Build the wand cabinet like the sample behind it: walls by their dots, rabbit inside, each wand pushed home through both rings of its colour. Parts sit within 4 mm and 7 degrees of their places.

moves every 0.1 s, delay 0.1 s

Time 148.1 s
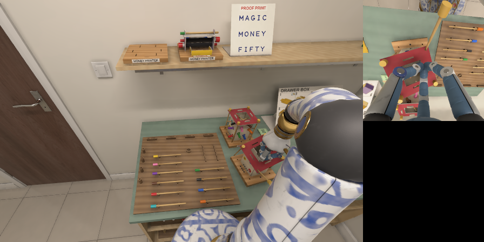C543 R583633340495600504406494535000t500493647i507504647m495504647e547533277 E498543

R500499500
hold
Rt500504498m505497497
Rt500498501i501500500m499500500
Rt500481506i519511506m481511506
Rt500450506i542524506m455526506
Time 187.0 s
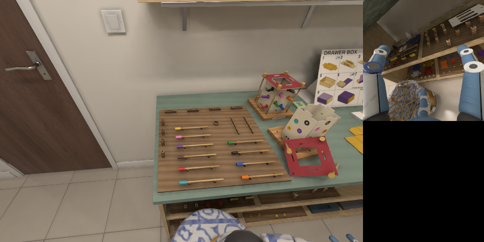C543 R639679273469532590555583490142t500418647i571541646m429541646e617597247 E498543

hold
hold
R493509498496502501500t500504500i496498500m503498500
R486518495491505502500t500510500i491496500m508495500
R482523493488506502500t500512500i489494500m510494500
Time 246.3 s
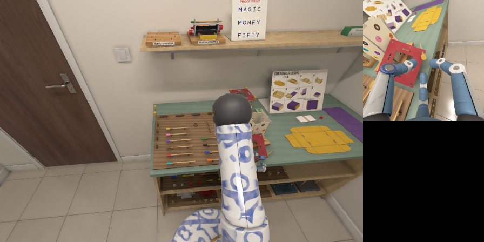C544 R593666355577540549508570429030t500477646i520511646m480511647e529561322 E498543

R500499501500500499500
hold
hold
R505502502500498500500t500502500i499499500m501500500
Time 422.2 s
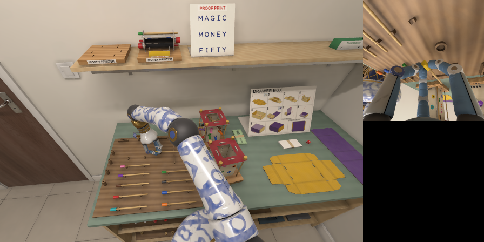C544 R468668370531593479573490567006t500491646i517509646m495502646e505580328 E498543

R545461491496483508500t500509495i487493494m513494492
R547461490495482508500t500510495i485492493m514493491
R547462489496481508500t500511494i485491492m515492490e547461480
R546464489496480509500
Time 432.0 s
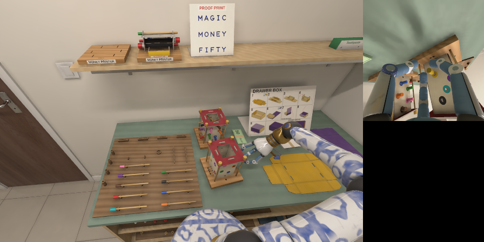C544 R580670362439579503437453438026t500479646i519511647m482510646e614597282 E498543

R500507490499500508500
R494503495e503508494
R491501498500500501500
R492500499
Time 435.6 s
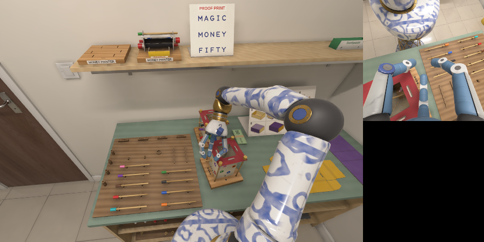C544 R522634338483577439427531560037t500474646i523513647m477514647e562553308 E498543

R452512484497515473500
R453513484499515473500
R452513483501516473500
R453513484503516475500
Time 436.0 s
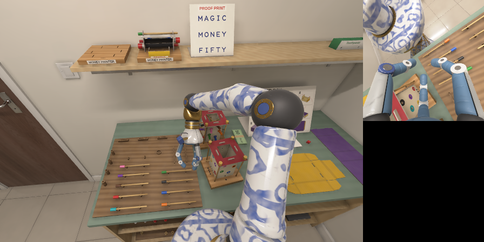C544 R502640331501579439460557572037t500474646i523513647m477514647e544551312 E498543

R453514483505516476500
R452515483507516476500
R452515483509516477500e458507504
R452515483510516479500e458509502
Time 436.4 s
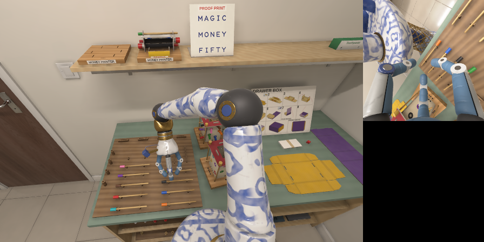C544 R482646324516581444500557582037t500474646i523513647m477514647e525553315 E498543

R452515482511517480500e456510499
R451515482513517481500e454511496
R451515482514516483500
R452516482514515485500
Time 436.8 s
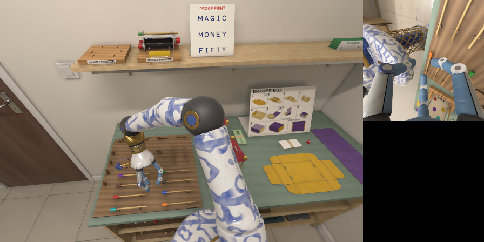C544 R461653316528584453534537587037t500474646i523513647m477514647e505559313 E498543

R450517482514516487500
R450517482514515488500
R451517482515515490500
R452518482516516491500
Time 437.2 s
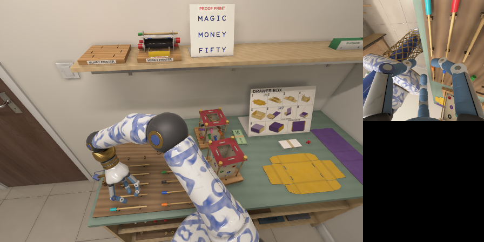C544 R440661308535586464558510581037t500474646i523513647m477514647e485568307 E498543

R456520484516516492500
R462522486516515494500
R475522491512512496500
R489519497507507498500
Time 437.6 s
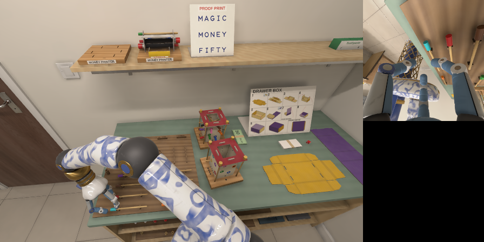C543 R424670303538589475574488567037t500474646i523513647m477514647e471578298 E498543

R498512501
R500504500502501501500
hold
R500499500500500500500
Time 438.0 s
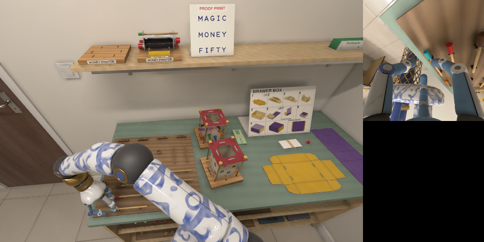C543 R423673303537590477575485564037t500474646i523513647m477514647e469579297 E498543

hold
hold
R500511500
R500522500e497514506
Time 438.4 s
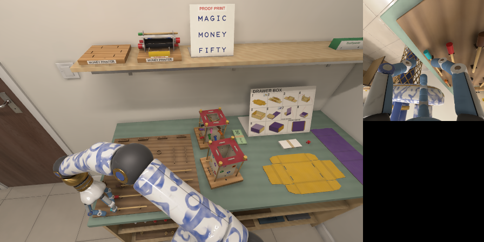C543 R423675303538590476575485564037t500474646i523513647m477514647e468581298 E498543

R500522500
R500513500
R500506500
R500502500
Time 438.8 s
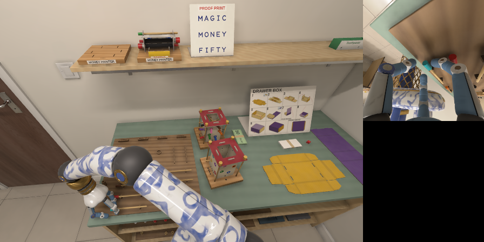C543 R423681303538590476575485564036t500474646i522514646m477514647e467585299 E498543

hold
Ri502499501
Rt500503500i500498501m503498500
Rt500505500i498497501m505497500
Ri497497500
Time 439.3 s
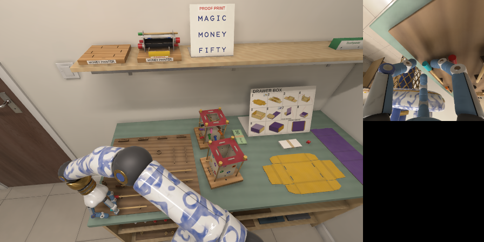C544 R423681303538590477575485564032t500476646i520513646m479512647e467585299 E498543

Rt500505500i497497500m505497499
Rt500505500i497497500m505497499
Rt500505500i501500500m505497499
Rt500505500m504497500
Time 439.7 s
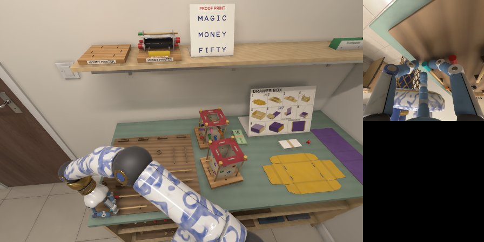C544 R423681303538590477575485564021t500483646i518511646m485509646e467585299 E498543

Rt500505500m503498500
Rt500505500m503498500
Rt500505500m504498500
Rt500505500m504498500
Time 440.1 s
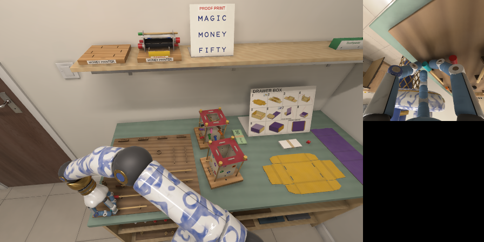C544 R423681303538590476575485564015t500489647i518512646m489507646e467585299 E498543

Rt500505500m504498500
Rt500503500m504498500
Rt500499500i501500501m504497500
Rm504497500
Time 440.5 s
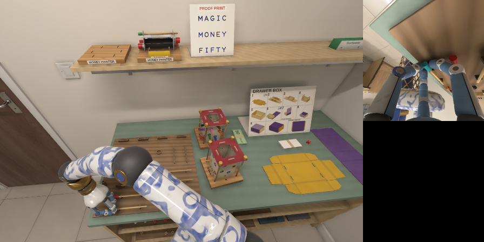C544 R423681302538590476575485564010t500492647i519512646m493504647e467585299 E498543

Rt500503499i500499500m501499499
hold
hold
Rt500505497i496497498m505497496
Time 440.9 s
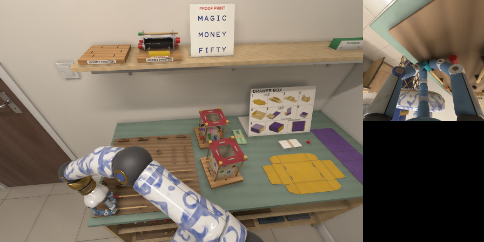C544 R423681303538590476575485564009t500492647i518512646m493504647e467585299 E498543

Rt500509495i490494495m511494493
R500500501t500513492i485490492m516491489
R500498500t500511494i488492494m512492492
R501489500499499501500t500508496i491494496m509494494
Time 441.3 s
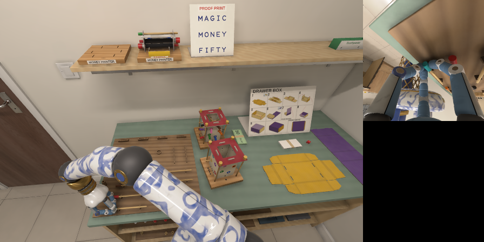C544 R423681303538590476575485564006t500494646i517511645m495504645e468585299 E498543

R505478500497497502500
R516469503493492504500
R529464506490488506500
R540463509489486507500t500509495i489494495m510493493
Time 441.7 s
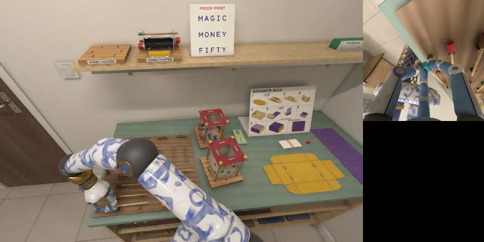C544 R429669304535590473569496573006t500494646i518511646m494504645e476573302 E498543

R546464511489485507500t500510494i488493494m512492492
R548467512489485508500t500512494i486492493m513492491
R550468512489485508500t500512493m514491490
R551469512489485509500
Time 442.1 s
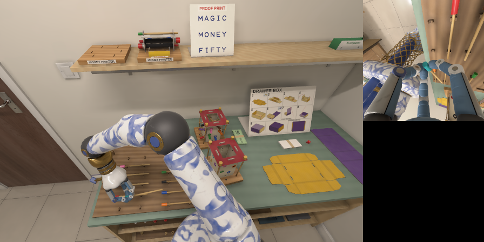C544 R449655309530589466550515585006t500494646i517511646m495504645e495557305 E498543

R550470512489485510500e548474501
R550471513489485510500i486491493
R552471513489484511500
R550471513490484512500
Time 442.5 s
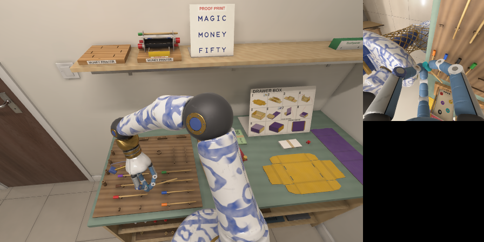C544 R471642314524588459526535590006t500494646i517511646m495504645e515546303 E498543

R549471512491483513500
R550472513492483514500
R551473513492483515500
R551474514492483516500
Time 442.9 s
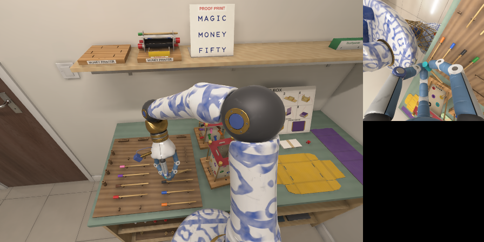C543 R491630319516588454495547588006t500494646i517511646m495504645e530538294 E498543

R550474513493483516500
R551475513494482517500
R550477513496482517500
R552479515497482518500
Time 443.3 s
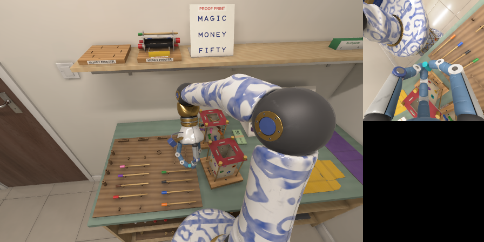C544 R512620325505587451461547579006t500494646i517511646m495504645e538535286 E498543

R553482515497483518500
R554485515498483517500
R556487515500483517500
R556491515501484517500
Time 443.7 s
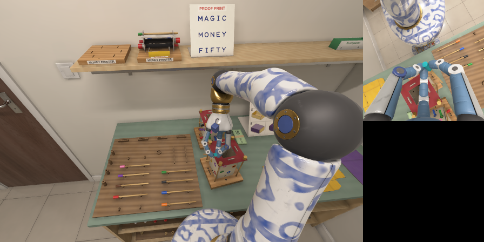C544 R535613331495586449431534564006t500494646i517511646m495504645e545536286 E498543

R556495515501485517500e529510511
R558498516502485516500e533513513
R558501516503485515500
R558505516504485515500
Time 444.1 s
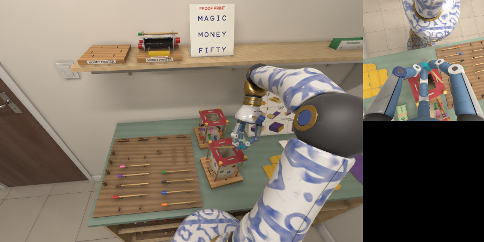C543 R559611338485585450413512547006t500494646i517511646m495504645e559541291 E498543

R558509516505486515500
R557513516506487514500
R555517516506486514500
R552522516507486514500
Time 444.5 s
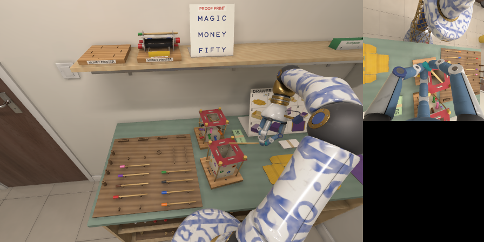C543 R583616345476584452405489529006t500494646i517511646m495504645e574552299 E498543

R551529516508486514500
R545537514509486514500
R537543513510486513500
R530550512511486513500
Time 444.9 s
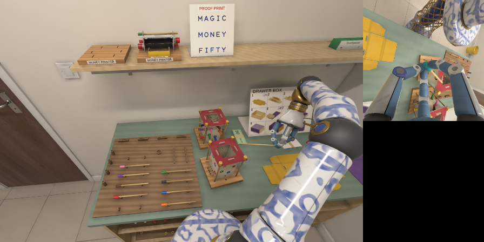C544 R602631351467584457406466506006t500494646i517511646m495504645e588570306 E498543

R522554510511486512500
R513554508511486512500
R505550507512487511500
R497534505510490509500
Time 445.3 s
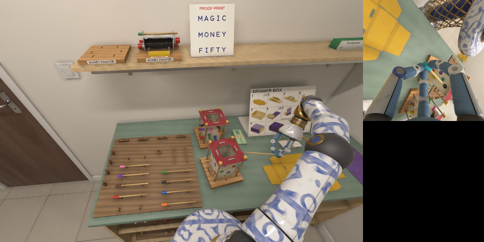C544 R609653355459583463416450481006t500494646i517511646m495504645e595585309 E498543

R492518503507493506500
R493507501504496502500
R497501501t500508496i491494496m509494494
hold
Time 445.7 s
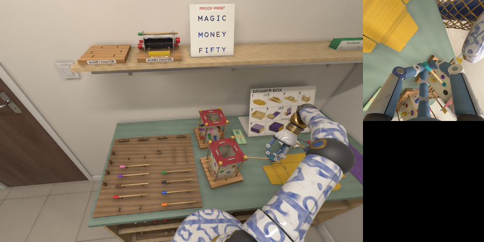C544 R606658356457584465420447472006t500494646i517511646m495504645e597586308 E498543

hold
R493500500e502498496
R486500501500499500500i490494495
R483500501
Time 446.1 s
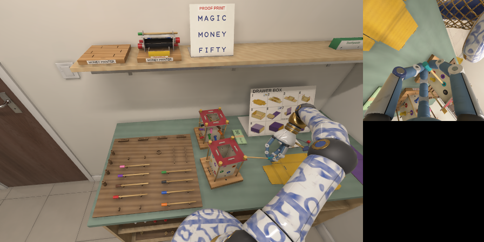C543 R604658356458584465420448471006t500494646i518511646m495504645e597585307 E498543

R483500502
R487500501
R491500500
R493500500
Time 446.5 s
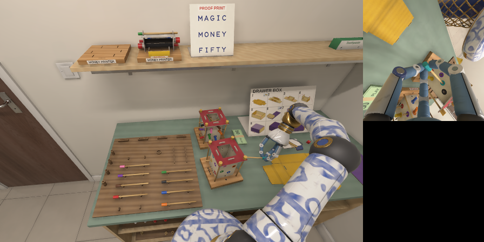C544 R598658356458584465420448471006t500494646i518511646m494504645e596582306 E498543

R493499500
R493499500
R493500500
R493500500
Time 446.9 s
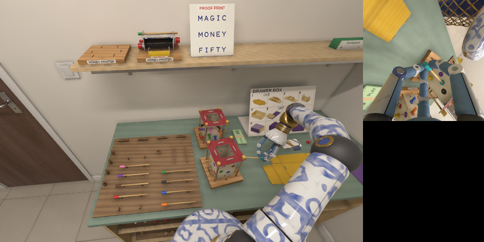C544 R595658356458584465420448471006t500494646i518510646m494504645e595581306 E498543

R493500499
Rt500510495i488494495m511493493
R498499500t500511494i487493494m513492492
Rt500512493i485492492m514491490
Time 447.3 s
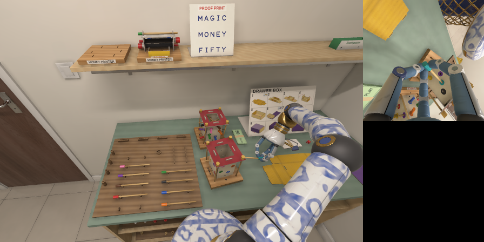C544 R593658356458584465420447471006t500494646i518510646m495504645e595580305 E498543

hold
R499500500
R496500500
R493499500500500499500
R492499500
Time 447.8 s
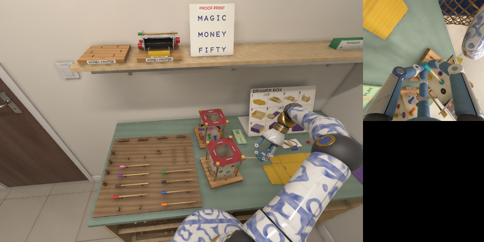C544 R592658356458584465420448471006t500494646i517510646m495503645e595579305 E498543

R491499501
R491499501500499500500
R490499501500499499500
R490500500
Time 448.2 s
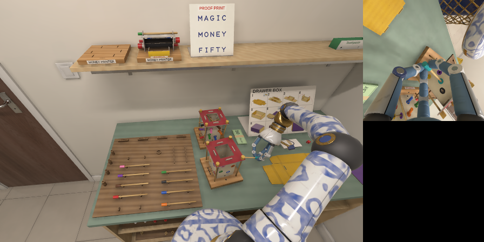C544 R589657357459584465419449470006t500494646i517510645m495503645e593577305 E498543

R490500500
R491500500
R491500500
R491500500
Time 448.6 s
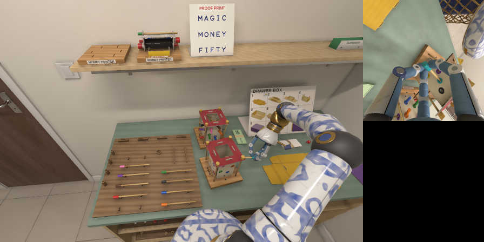C544 R585658357460584464419449470006t500494646i517510645m495503645e593575305 E498543

R490500501
R490500501
R491500500
R491499500
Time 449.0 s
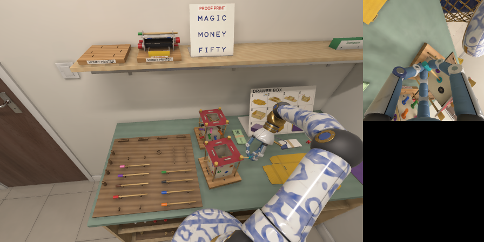C544 R581658357460584464419449470006t500494646i517510645m495503645e592574305 E498543

R491500500
R490500500
R491500500
R491500501
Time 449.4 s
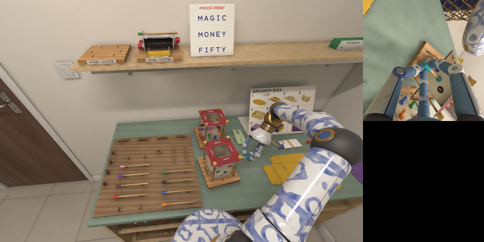C544 R578658357460584464419449470006t500494646i518509645m495503645e591573305 E498543

R491500501
R490499501
R490499500
R491500500
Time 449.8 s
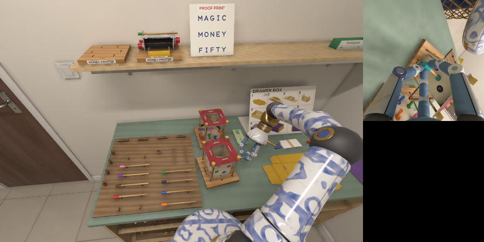C544 R574658357460584465419449470006t500494646i518509645m495503645e590572306 E498543

R491500500
R492500501
R493500500
R494500500
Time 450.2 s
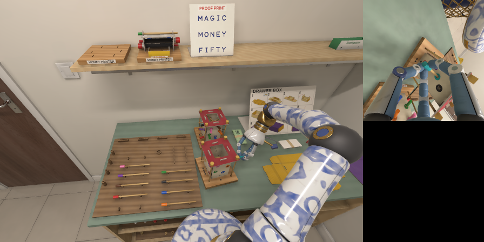C544 R571658357460584464419449470006t500494646i518509645m495503645e589571306 E498543

R495500500
R496500500
hold
hold
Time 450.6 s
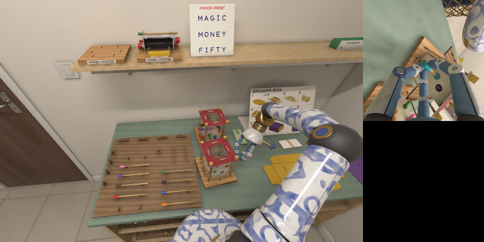C544 R569658357460584464419449470006t500494646i518509645m495504645e588571306 E498543

hold
R497499499500501500500i486493493m513492491
R493499499500502500500i485493493
R491500499500503500500
R491500499
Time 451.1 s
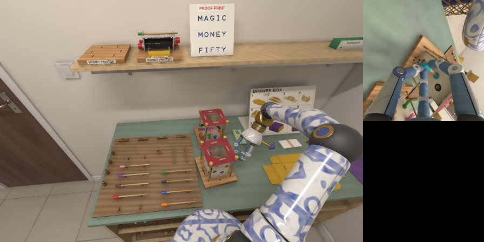C544 R567658357459584465419449472006t500494646i518509646m495504645e588570305 E498543

R491499499500502499500
R491499500m514491491
R492500500
R494500500
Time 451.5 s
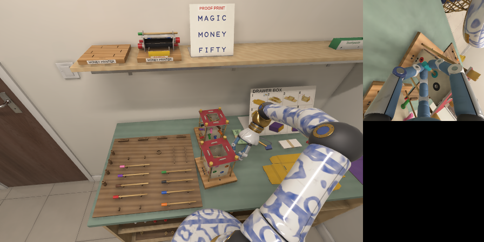C544 R564657357459585466418450474006t500494646i518509646m495504645e587568305 E498543

R496500500
hold
hold
hold
R502500501t500506497i492496497m507496496
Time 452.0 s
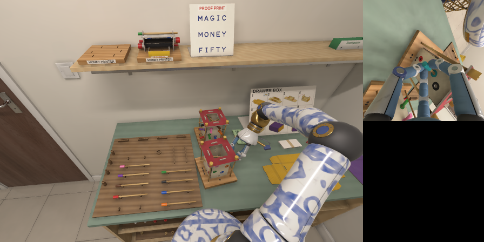C544 R563657357459585466418450474006t500494646i518509646m495503645e587568305 E498543

R505499501t500501500i499500500m501500500
R505499501t500499500i501500500m499500500
R502500500t500498500i501501500m499501500
Rt500498499i501501499m498501499
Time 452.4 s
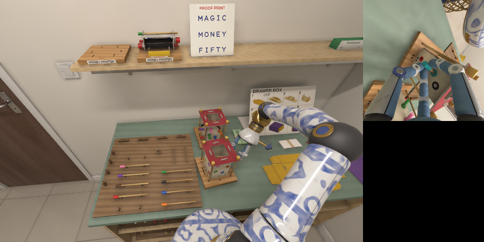C544 R565657357459585466418449474010t500492647i520510646m493505646e587569305 E498543

Rt500498499i502501499m498501499
Rt500488500i507505500m490505500
Rm490505501
Ri504503500
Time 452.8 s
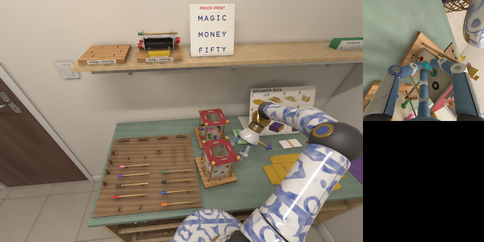C544 R565657357459585466418449474026t500482646i525514646m486508646e587569305 E498543

R502500500500500501500i500500501
R510501499501502506500t500499500i498499500m498501500
R519502498501504511500i497498500
R523502496501505514500i496498500
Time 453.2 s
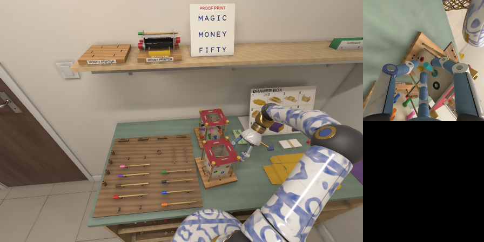C544 R569658357451581468421443476030t500479647i525514646m482510646e591572304 E498543

R521503494501505514500i496498500
R513503489501505513500i495498500
R506502485500504511500i496498500
R499501488500502507500
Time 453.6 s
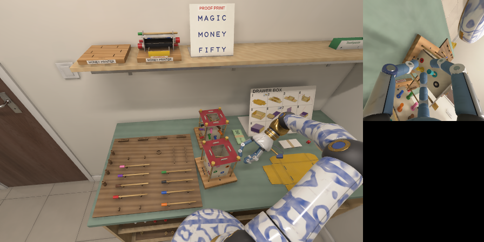C543 R574658353435571473432429480027t500479647i520512646m482510646e599579298 E498543

R494500493500501504500
R492500497500501502500
R492500499
R492500500m499501501
